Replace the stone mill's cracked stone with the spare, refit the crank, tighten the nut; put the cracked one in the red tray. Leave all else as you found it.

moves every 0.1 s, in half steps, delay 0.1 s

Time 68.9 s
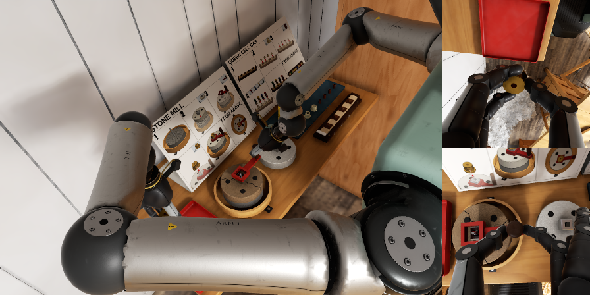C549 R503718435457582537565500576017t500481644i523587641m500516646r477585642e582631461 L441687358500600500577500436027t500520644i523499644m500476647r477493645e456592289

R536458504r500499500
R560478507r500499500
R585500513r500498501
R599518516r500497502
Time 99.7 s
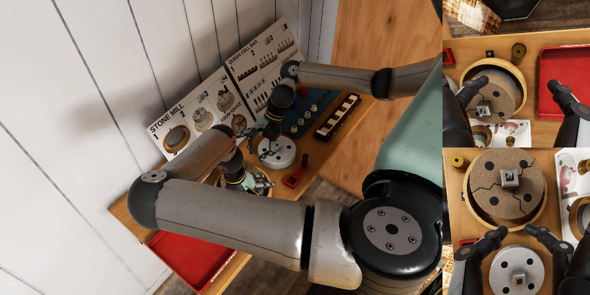C549 R502728435460589477426483565023t500479644i523603629m500520646r477603629e604672445 L490727386512599504426511434086t500556645i523398630m500453646r477398630e459619323

L486498509502466490500t500491500m500512500
L486498509502466490500t500491500m500512500
L486500507502466490500t500491500m500512500
L486500507502464490500t500491500m500512500
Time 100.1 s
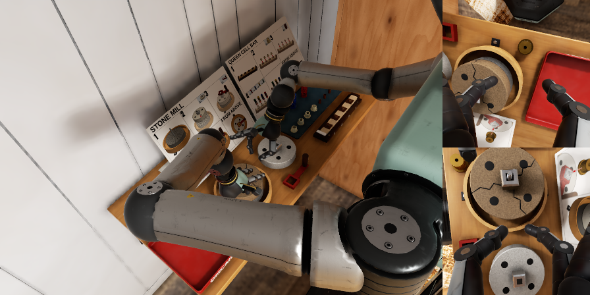C549 R502728435460589477426483565023t500479644i523603629m500520646r477603629e604672445 L487727389517598509447517417064t500547645i523398630m500466647r477398630e457621319

L486500507502464490500t500491500m500512500
L486500509502466490500t500491500m500505500
L488500510502466490500t500490500m500505500
L488500510502466490500t500488500
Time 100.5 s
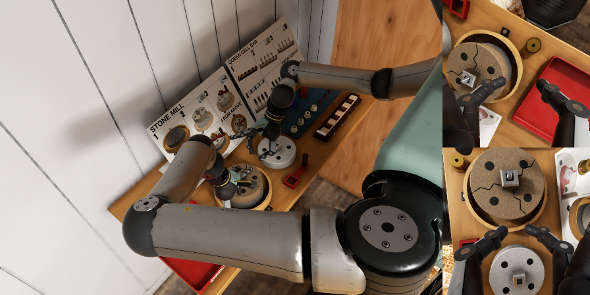C549 R502728435460589477426483565023t500479644i523603629m500520646r477603629e604672445 L484727391521596516472522406043t500538645i523398630m500477647r477398630e457624314

L486502507500466490500t500488500
L486500509500466490500t500488500e500510490
L488500508502466490500t500497499i500500499m500506498e499508487
L488498510502464492500t500499500m500501500
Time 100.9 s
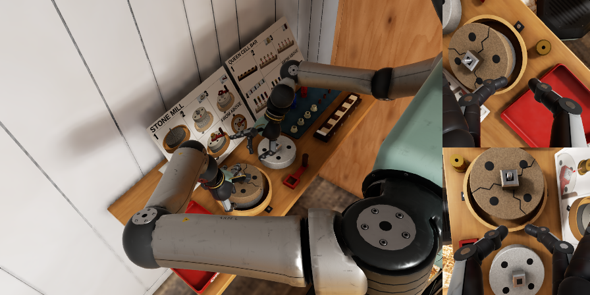C549 R502728435460589477426483565023t500479644i523603629m500520646r477603629e604672445 L481728394524595522499523403029t500526645i523398630m500480647r477398630e456628311

L488500508502464490500t500497500i500499499
L488500508502466490500t500496499i500498498m500503499
L486500507502466490500t500491498i500499499m500510497r500504504
L488500510502466490500t500498500i500497497m500498500r500499499
